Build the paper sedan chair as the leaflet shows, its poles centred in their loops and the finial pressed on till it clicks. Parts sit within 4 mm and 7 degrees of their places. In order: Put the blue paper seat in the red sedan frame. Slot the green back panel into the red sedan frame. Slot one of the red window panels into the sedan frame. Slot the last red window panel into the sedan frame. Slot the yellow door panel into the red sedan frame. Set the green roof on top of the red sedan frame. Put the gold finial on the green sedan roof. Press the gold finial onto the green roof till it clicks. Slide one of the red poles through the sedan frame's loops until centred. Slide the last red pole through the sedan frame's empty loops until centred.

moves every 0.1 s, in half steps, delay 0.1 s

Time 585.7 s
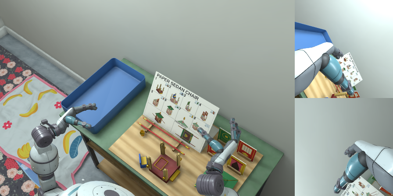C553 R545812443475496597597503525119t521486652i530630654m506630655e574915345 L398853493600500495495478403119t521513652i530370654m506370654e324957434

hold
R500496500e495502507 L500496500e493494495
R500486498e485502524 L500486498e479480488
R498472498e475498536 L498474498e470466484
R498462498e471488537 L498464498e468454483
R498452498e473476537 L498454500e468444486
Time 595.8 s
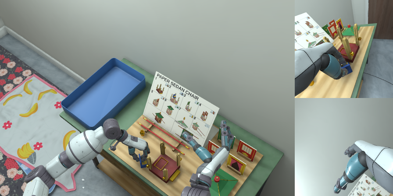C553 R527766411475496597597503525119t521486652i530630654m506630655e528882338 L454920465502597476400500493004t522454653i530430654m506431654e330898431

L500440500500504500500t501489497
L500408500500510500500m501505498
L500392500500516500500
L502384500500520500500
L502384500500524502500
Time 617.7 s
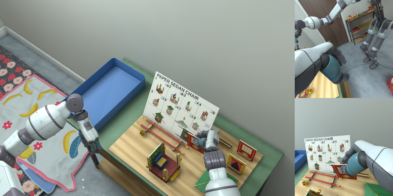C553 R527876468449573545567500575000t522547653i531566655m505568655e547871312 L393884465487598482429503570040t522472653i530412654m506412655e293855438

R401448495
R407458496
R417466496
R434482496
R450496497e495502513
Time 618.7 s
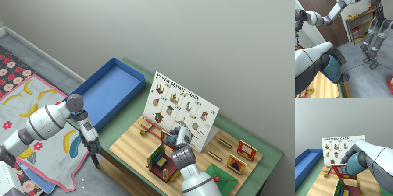C553 R497864466449573545566500575000t522547653i531566655m505568655e544870321 L393884465487598482429503570040t522472653i530412654m506412655e293855438

R499506496502506500500
R501510494502514500500
R499512494502514498500
R500510498
R500512500
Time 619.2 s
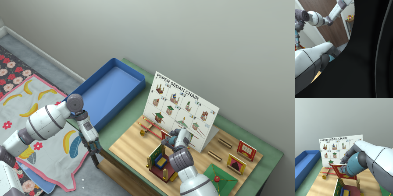C553 R497865465452573549571499570000t522547653i531566655m505568655e544872320 L393884465487598482429503570040t522472653i530412654m506412655e293855438

R500514500
R500514500
R500512500
R500512500500502500500
R500512500
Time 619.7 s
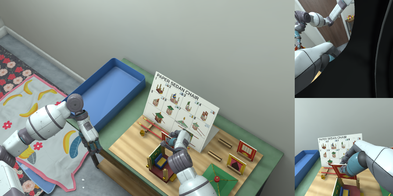C553 R497869465453573549572499570000t522547653i531566655m505568655e543874319 L393884465487598482429503570040t522472653i530412654m506412655e293855438

R500512500
R500506500t502510497i499493498m501496498
hold
hold
R500520500
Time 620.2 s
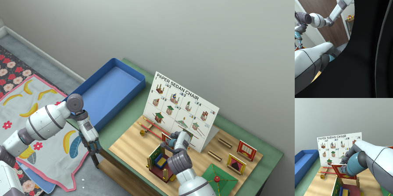C553 R497871465454573550572499569000t522547653i530566655m506568654e542875319 L393884465487598482429503570040t522472653i530412654m506412655e293855438

R500542500e497514488
R500562500
R500564500
R500570498
R500572498
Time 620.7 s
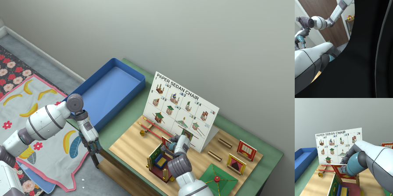C553 R497881465454573550572499569000t522547653i530566655m506568654e541880316 L393884465487598482429503570040t522472653i530412654m506412655e293855438

R500564500e490524484
R500554500t501507498i499495498m500497499
R500540500t500502499i500498499m500499499
R500530500t500499500i500501500m500501500
R500514500
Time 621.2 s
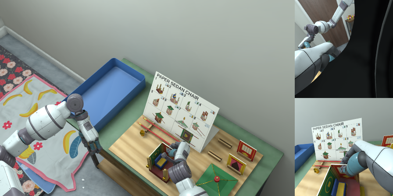C553 R497896465454573550572499569001t522546653i530566655m506568655e538886312 L393884465487598482429503570040t522472653i530412654m506412655e293855438

Ri500501500m500501500
Rt500499500i500501500m500501500
Rt500497500i500503500m500503500
Rt500493500i500508500m500506500
Rt500493500i500509500m500507500
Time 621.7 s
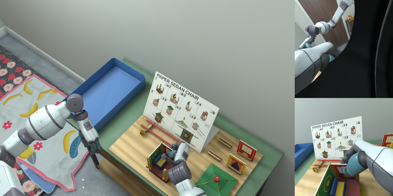C553 R497898465454573550572499569007t522543653i530569655m506571654e538887312 L393884465487598482429503570040t522472653i530412654m506412655e293855438

Rt500496500
Rt500499500
R500494500t500501500i500501499
R503472497
R513448493t500499500i500501500m500501500
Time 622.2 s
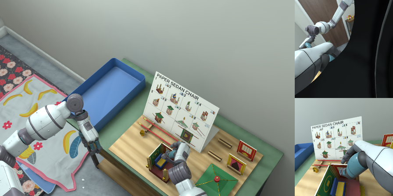C553 R497897465454573550572499569018t522538653i530577655m506577655e538887312 L393884465487598482429503570040t522472653i530412654m506412655e293855438

R541436491500498500500t500499500e529458494
R572442492e535450484
R599462495e535452474
R610482496500498502500
R615494499
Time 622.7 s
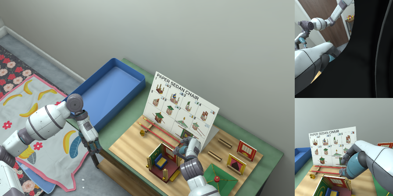C553 R512885463453573549572499570020t522538653i530578655m506578655e544878310 L393884465487598482429503570040t522472653i530412654m506412655e293855438

R617498501500498500500
R615502501500496500500
R615506499500496500500e518470488
R615506499
R617506501500498500500
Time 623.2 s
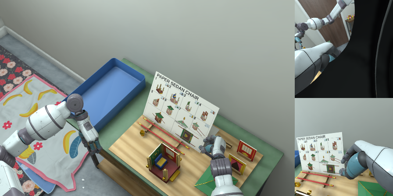C553 R541885463451573547569500572020t522538653i530578655m506578655e549871305 L393884465487598482429503570040t522472653i530412654m506412655e293855438

R615506501
R615506501500498500500
R615506501500498498500
R615506501500498498500
R613508502
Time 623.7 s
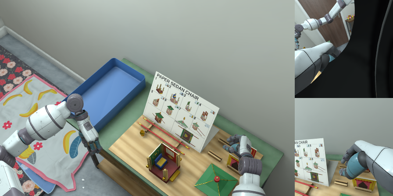C553 R571887463449573546567500574020t522538653i530578655m506578655e551866308 L393884465487598482429503570040t522472653i530412654m506412655e293855438

R611514502500498500500e494478546
R603516504
R591520505
R565526506
R541528507
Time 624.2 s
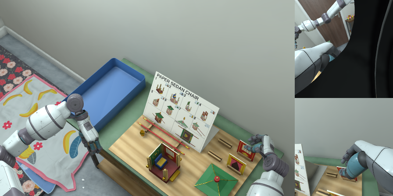C553 R596891464448572545565501576020t522538653i530578655m506578655e548861321 L393884465487598482429503570040t522472653i530412654m506412655e293855438

R518520506499500496500
hold
hold
hold
R497516503
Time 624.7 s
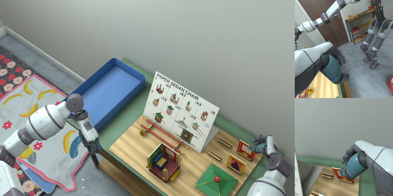C553 R600894465448573544565500576020t522538653i530578655m506578655e546860327 L393884465487598482429503570040t522472653i530412654m506412655e293855438

R492534508500502500500
R486546511
R484544512t500502500i500497500m500498500
R488536511t500506500i500494500m500495500
R492528508i500494500
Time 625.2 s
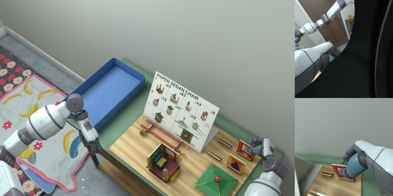C553 R597903467449573545566500575018t522539653i530577655m506577655e544864328 L393884465487598482429503570040t522472653i530412654m506412655e293855438

R497516503t500505500i500494500m500495500
R498506500t500505500i500494500m500495500
Rt500505500i500493500m500495500
Rt500505500m500495500
Rt500500499i500498499m500495500
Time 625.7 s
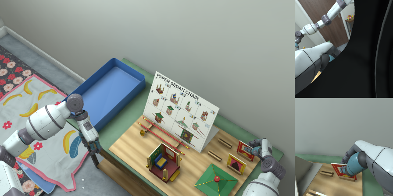C553 R596906468449573545566500575002t522546654i530568656m506569655e543865329 L393884465487598482429503570040t522472653i530412654m506412655e293855438

Rt500505498i500496498m500500499
R500496500t500509497i499494498m500500499
R500474500t501512497i499493498m500499499
R498444500m500498499e515476486
R489414498i500492497m500497498e523468476
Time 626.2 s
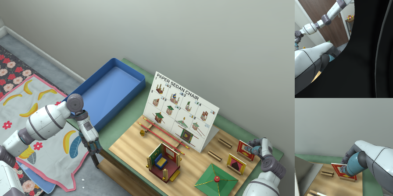C553 R596902468449573545566500575000t521547653i530567655m506568655e543865328 L393884465487598482429503570040t522472653i530412654m506412655e293855438

R478400495e528468467
R457400491e527478457
R438412487e526484449
R419426485e523492444
R408438483e521496446
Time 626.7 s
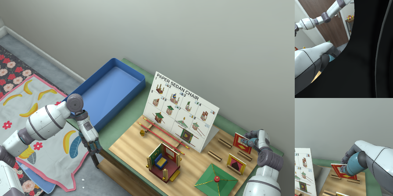C553 R586879466450574545566500575000t521547653i530566655m506568654e550858319 L393884465487598482429503570040t522472653i530412654m506412655e293855438

R400456481e516502450
R395464480500498502500e512502454
R393470480e509502459
R391478479e507504466
R389478479
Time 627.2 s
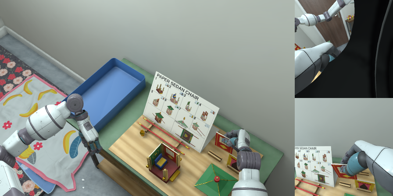C553 R560868461450574546567499575000t521547653i530566655m506568654e554858306 L393884465487598482429503570040t522472653i530412654m506412655e293855438

R391478479
R389480479
R391478481
R391478481e502500498
R391478479e500500502
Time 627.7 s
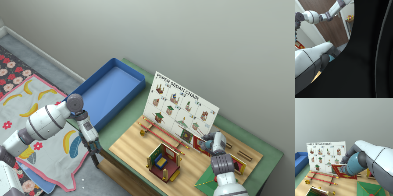C553 R532863456450573546567499575000t521547653i530566655m506568654e555860301 L393884465487598482429503570040t522472653i530412654m506412655e293855438

R391478479e498502509
R391478479e495504515
R391482479e493504522
R389484479e491506526
R389488479
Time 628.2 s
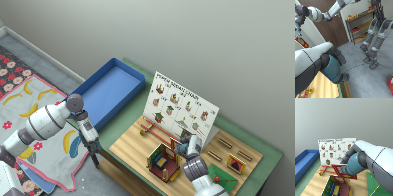C553 R505857450450573546567499575000t521547653i530566655m506568654e554861303 L393884465487598482429503570040t522472653i530412654m506412655e293855438

R391498481
R402512483
R417526483
R444538488e486524511
R470540494e492518500
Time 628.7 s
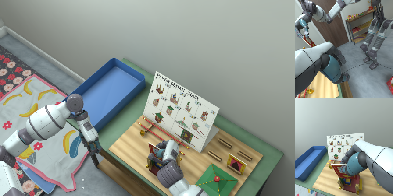C553 R480860446449573546566499575000t521547653i530566655m506568654e550866311 L393884465487598482429503570040t522472653i530412654m506412655e293855438

R489528498e497512497
hold
hold
hold
L500500500
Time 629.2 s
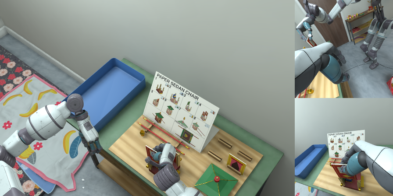C553 R478864445449573546566499575000t521547653i530566655m506568654e549868311 L393884465487598482429503570040t522472653i530412654m506412655e293855438

R503504497500504502500
R505506495500510502500
R505510493500512502500
R503510495500508502500
R500512498
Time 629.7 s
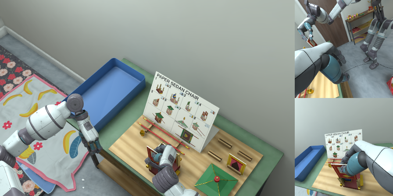C553 R479866445451572549571500571000t521547653i530566655m506568654e548870310 L393884465487598482429503570040t522472653i530412654m506412655e293855438

R500512500
R500512500
R500512500
R500512500
R500512500
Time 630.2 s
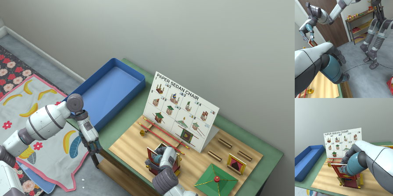C553 R479869444451572549571501570000t521547653i530566655m506568654e548872309 L393884465487598482429503570040t522472653i530412654m506412655e293855438

R500512500
hold
hold
hold
R500520500
R500542500e495516485
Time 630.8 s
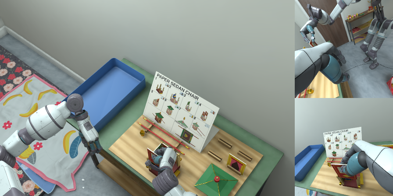C553 R479871445451572549571500570000t521547653i530566655m506568654e547873309 L393884465487598482429503570040t522472653i530412654m506412655e293855438

R500562498e491524479
R500566500e489528478
R500572498e487534476
R500570500e487532478
R500564498e487530480
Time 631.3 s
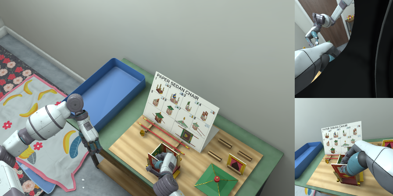C553 R479885445451572549571501570000t521547653i530566655m506568654e545879304 L393884465487598482429503570040t522472653i530412654m506412655e293855438

R500554498t502508498i500494498m500498500e488526484
R500540500t501503499i500498499m500499500e491518488
R498528500t500499500i500501500m500500499e494512491
R498514500m500501499
Rt500499500
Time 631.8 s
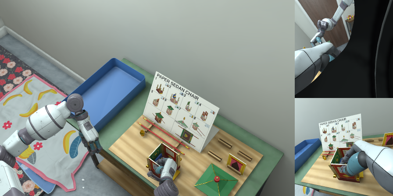C553 R479897445451572549571500570001t521546654i530567655m506569655e542885300 L393884465487598482429503570040t522472653i530412654m506412655e293855438

Rt500499500i500501500m500501500
Rt500497500i500503500m500503501
Rt500494499i500509499m500507500
Rt500494499i500509499m500507500
Rt500496500m500504500
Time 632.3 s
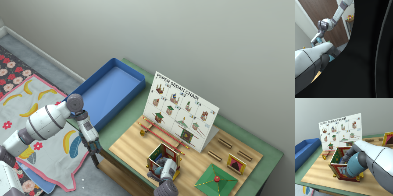C553 R479898444451572549571500570012t521542653i530574655m506575654e542885300 L393884465487598482429503570040t522472653i530412654m506412655e293855438

R500496500i500502500
R503474497
R511448494t500499500i500501500m500501500
R540436495494500493500e531446510
R570442501486498485500
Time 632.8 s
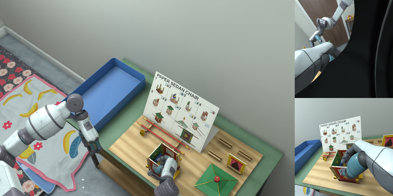C553 R480891444451572549571500570019t521538653i530578654m506578654e543883300 L393884465487598482429503570040t522472653i530412654m506412655e293855438

R596458508478498476500
R605478512474498473500
R601492515473498471500
R595496514473498469500e519434531
R589500513471498470500
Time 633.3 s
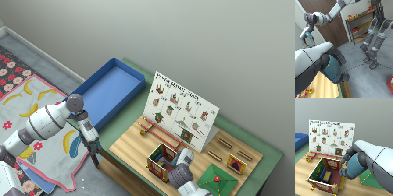C553 R505885445468589532570499571020t521538653i530579654m506578654e552866305 L393884465487598482429503570040t522472653i530412654m506412655e294855438

R585500514471498470500
R581504515473498469500
R581504515473498469500
R579504513473498469500
R577506514473498469500e497456542
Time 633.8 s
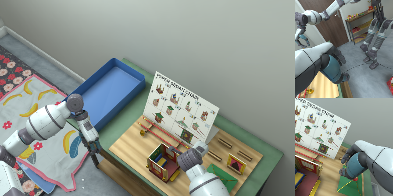C553 R527886447492599508568500573020t521538653i530579654m506578654e553853314 L393884465487598482429503570040t522472653i530412654m506412655e294855438

R579506513473498469500e495456542
R581506515473498469500e491460545
R583508515473498469500e489468543
R585510514473498469500e487470544
R593514514473498469500e486472540
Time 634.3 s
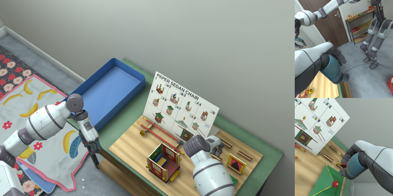C553 R549888450518597484567500574020t521538653i530579654m506578654e552843326 L393884465487598482429503570040t522472653i530412654m506412655e294855438

R597518514475498469500
R597522512478498472500
R588526509480496476500
R568530503486498483500
R547532500491498488500
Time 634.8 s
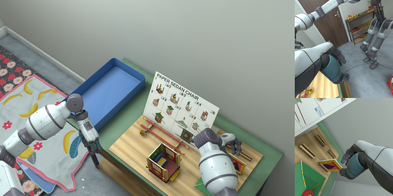C553 R573892451539585464566501575020t521538653i530579654m506578654e548838335 L393884465487598482429503570040t522472653i530412654m506412655e294855438

R524524499496498493500
hold
hold
hold
hold
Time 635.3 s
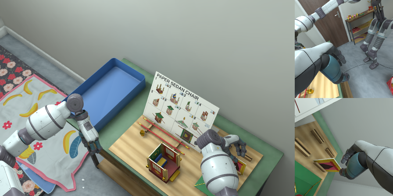C553 R578896451543582462565501576020t521538653i530579654m506578654e547840337 L393884465487598482429503570040t522472653i530412654m506412655e294855438

hold
R500514500
R500528500e498508502
R502540498e498512500
R505536495t500502500i500499500m500498500
R507530494t500505500i500496500m500495500
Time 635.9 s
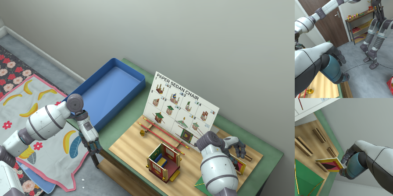C553 R578901451543582462565501576020t521538653i530579654m506578654e546841337 L393884465487598482429503570040t522472653i530412654m506412655e293855438

R507524494t500505500
R503512497t500505500i500496500m500495500
Rt500504500i500496500m500495500
R500500500t500504500i500496500m500495500
Rt500504500i500495500m500495500
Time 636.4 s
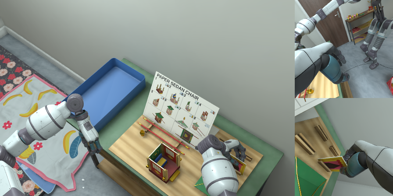C553 R579905450543582462565500576008t521544653i530573654m506571655e546844336 L393884465487598482429503570040t522472653i530412654m506412655e293855438

Rt500504500i500495500m500495500
Rt500499500i500495500m500500499
R500496500t500502499i500498500m500499499
R500474500t501506498i499499499m500498499
R494446499500498500500t501510497i499497498m500496499
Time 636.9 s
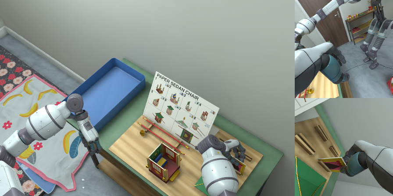C553 R579905450543582462565500576002t521545654i530568655m506568654e546844336 L393884465487598482429503570040t522472653i530412654m506412655e293855438

R467428499502486500500t501511497i499495498e518464480
R436428496500472500500i500495498e523464466
R421440493500464500500e524470460
R421452495500462500500i500494498
R423466496498460500500
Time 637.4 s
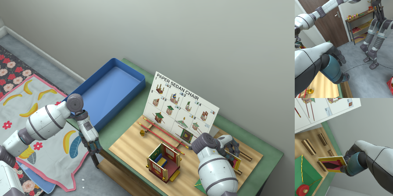C553 R569890450549582470552499585000t522548653i530568654m506567655e551837330 L393884465487598482429503570040t522472653i530412654m506412655e293855438

R427470495498460502500
R431470495498460502500
R435472494500460502500e515484466
R436474496500460502500e514484468
R438476495500460502500e512484471
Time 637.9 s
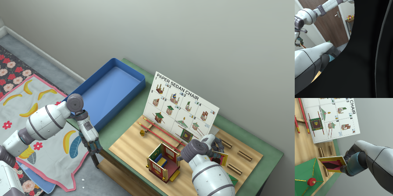C553 R551881450557581489519500598000t522548653i530568654m506567655e555833321 L393884465487598482429503570040t522472653i530412654m506412655e293855438

R438478495498460502500
R439478495498460502500
R439476495500460502500
R441476494500462502500
R439476495500460502500
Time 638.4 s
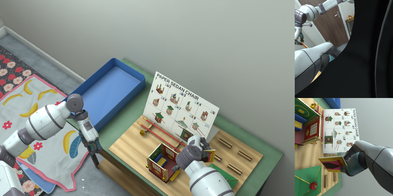C553 R535875449557582509485500599000t522548653i530568654m506567655e557830315 L393884465487598482429503570040t522472653i530412654m506412655e293855438

R438474497500460502500t500509497m501496498
R438474497498460502500e505480487
R434474496498460502500e503476493
R430474497500460502500
R425474496500460502500
